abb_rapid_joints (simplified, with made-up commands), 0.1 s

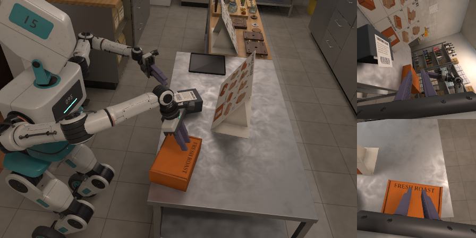R joints 113 1 -104 51 -76 77 52, 643 4 169, 35 9 -93, -3 -99 -11, 30. L joints 98 116 -104 118 -13 35 -6, 436 382 181, 79 -60 -12, 1 -19 98, 26. Torso joints 215. Base. Camera 785 -789 1023, -16 73 -67, 96 26 5
T_ROB_R: MoveAbsJ [113.1,1.2,-104.1,50.7,-75.7,76.8,51.7], v10, fine, tool0;
T_ROB_R: g_MoveTo 30.2;
T_ROB_L: MoveAbsJ [98.0,116.3,-103.8,117.8,-12.5,34.7,-5.8], v10, fine, tool0;
T_ROB_L: g_MoveTo 26.1;
Set_torso [214.8];
Set_base [0.0,0.0,0.0];

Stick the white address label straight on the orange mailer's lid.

T_ROB_R: MoveAbsJ [113.7,-1.3,-105.2,48.2,-76.4,78.8,51.2], v100, fine, tool0;
T_ROB_L: MoveAbsJ [100.7,119.1,-110.1,113.3,-10.1,35.7,-5.3], v400, fine, tool0;
Set_torso [216.0];
